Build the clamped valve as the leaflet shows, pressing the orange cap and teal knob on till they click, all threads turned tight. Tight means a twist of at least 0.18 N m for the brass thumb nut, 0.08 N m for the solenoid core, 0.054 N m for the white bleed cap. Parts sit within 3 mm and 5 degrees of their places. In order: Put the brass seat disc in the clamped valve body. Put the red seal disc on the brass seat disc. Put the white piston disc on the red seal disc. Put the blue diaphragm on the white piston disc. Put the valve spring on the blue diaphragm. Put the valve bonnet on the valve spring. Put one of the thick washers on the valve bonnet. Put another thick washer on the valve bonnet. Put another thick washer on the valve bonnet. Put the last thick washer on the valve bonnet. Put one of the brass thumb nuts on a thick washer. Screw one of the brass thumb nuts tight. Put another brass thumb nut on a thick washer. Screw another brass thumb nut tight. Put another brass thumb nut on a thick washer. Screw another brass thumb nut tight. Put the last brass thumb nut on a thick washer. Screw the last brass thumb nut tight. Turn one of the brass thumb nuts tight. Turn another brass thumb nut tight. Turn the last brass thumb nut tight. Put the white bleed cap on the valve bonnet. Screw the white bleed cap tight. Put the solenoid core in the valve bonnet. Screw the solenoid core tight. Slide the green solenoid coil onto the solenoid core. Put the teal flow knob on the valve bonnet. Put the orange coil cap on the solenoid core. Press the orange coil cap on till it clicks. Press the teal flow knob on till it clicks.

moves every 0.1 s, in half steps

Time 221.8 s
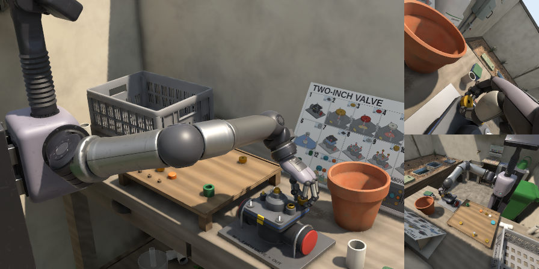C525 R556663497499600501565501424018t512523604i520554605m505554605r492534553e485605461

R498496504498642498500t502519494i498491498m500491497r500500498
R498496504498642498500r500500498
R498496504498636500500t502515496i499494498m500494498
R498496504500602500500t501505499i500498499m500498499r500500501
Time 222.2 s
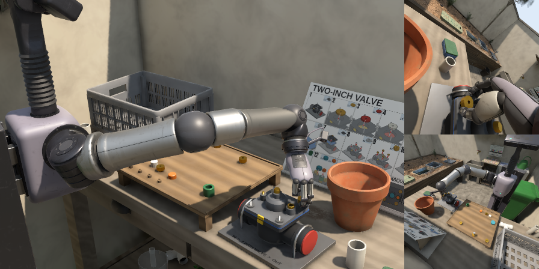C525 R556663497499600500496500400018t511523604i520554605m505554605r492534551e492607481

R498498504500556500500t501499500i501501500m500501500
R498496502500486498500t501498500i500502500m500501499
R496496500500426498500t501496500i500503500m500502499
R496496500500386498500
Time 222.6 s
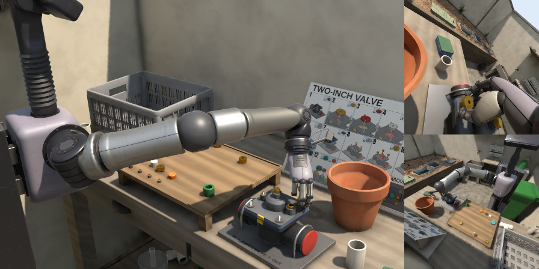C525 R556663498500600500493500400023t511521604i521556605m505557605r492534552e492608484

R494498500502366500500
R494498502502360500500i500501500m500502500r500500501
R494498504500358500500t501500500i500501500r500500502
R494498504500358498500r500500502
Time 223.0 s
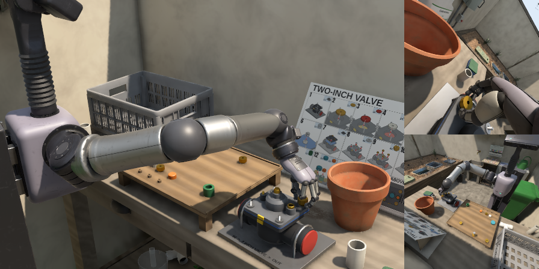C525 R556663497499600500568501427027t512519604i521559605m505559605r492534554e487604465

R496498504500358498500e447546379
R496498502500358498500i499501500r500500501
R498498502500362498500t500503500i499496500m500498500
R498496500500398496500t500504500i499495500m500496500
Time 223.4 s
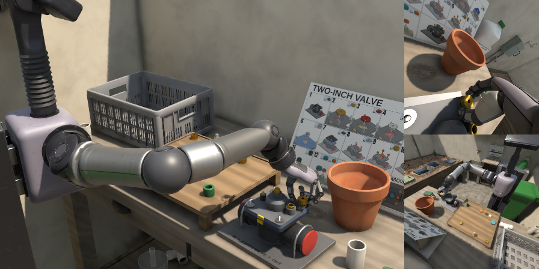C525 R556663497499600500600501493025t512520604i520557605m505558605r492534555e479611447

R498496502500446496500t500504501i500495500m500496501
R498498502500512498500t500504501i500499500m500496501
R498498504500568500500t500502500i500497499m501500500
R498500504500608502500t501509497i499494498m500497498r500500499
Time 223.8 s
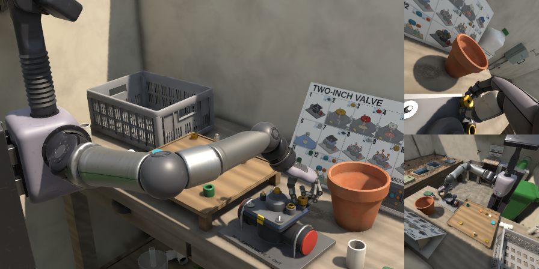C525 R556663497499600501599501489021t512523605i520556606m505557606r492534555e478612445

R498498502498630500500t502515494i499490497m500493496r500500497
R498498502498640500500t503517494m499491496
R498496502498642500500t503517494i498490497
R500496502498642498500t503515496i498491498m500493498r500500498
